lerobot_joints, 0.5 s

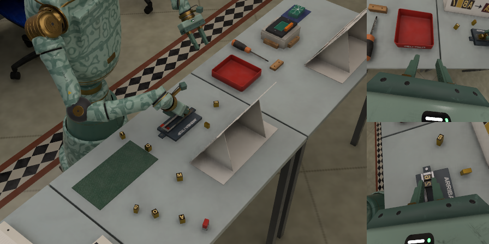R joints 39 23 -43 87 86 -79 -19, 508 -57 47, 16 62 -77, 97 -25 0, 20. L joints 3 70 -24 129 49 -49 43, 431 285 111, 64 -30 -70, -42 -91 0, 42. Torso joints 366. Base. Camera 1149 -1353 1474, -31 62 -72, 90 43 -1
{"right_j1.pos": 38.7, "right_j2.pos": 23.3, "right_j3.pos": -42.7, "right_j4.pos": 87.0, "right_j5.pos": 86.0, "right_j6.pos": -78.7, "right_j7.pos": -19.5, "right_grip.pos": 18, "left_j1.pos": 2.9, "left_j2.pos": 69.6, "left_j3.pos": -23.8, "left_j4.pos": 128.9, "left_j5.pos": 49.3, "left_j6.pos": -48.8, "left_j7.pos": 42.8, "left_grip.pos": 38, "t1.pos": 365.9, "forward.pos": 0.0, "left.pos": 0.0, "turn_left.pos": 0.0}

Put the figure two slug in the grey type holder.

{"right_j1.pos": 38.5, "right_j2.pos": 22.3, "right_j3.pos": -42.9, "right_j4.pos": 85.1, "right_j5.pos": 85.5, "right_j6.pos": -77.8, "right_j7.pos": -20.8, "right_grip.pos": 0, "left_j1.pos": 3.0, "left_j2.pos": 69.6, "left_j3.pos": -23.9, "left_j4.pos": 128.8, "left_j5.pos": 49.4, "left_j6.pos": -48.7, "left_j7.pos": 42.6, "left_grip.pos": 38, "t1.pos": 365.9, "forward.pos": -0.1, "left.pos": 0.0, "turn_left.pos": 0.0}
